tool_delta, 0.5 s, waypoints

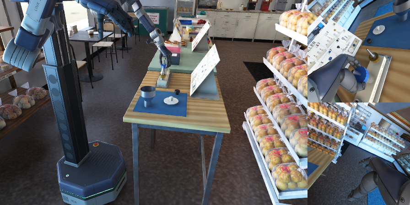R -121 138 722, 23 96 14, 95 -19 -26, 96, tips 15 -12 123, 21 106 124, 4 106 125, -13 107 122, -28 104 102. L 90 514 1516, 1 100 0, -69 0 72, 46, tips 15 -15 124, 24 -76 125, 6 -76 125, -9 -41 58, -21 -40 53. Base. Camera 1460, 1 48 88, 100 -2 0

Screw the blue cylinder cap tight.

R500500499500500500500t500500500 L500503500500501622485t501478497i498510498m500510497r499498498l500499498 B500500500
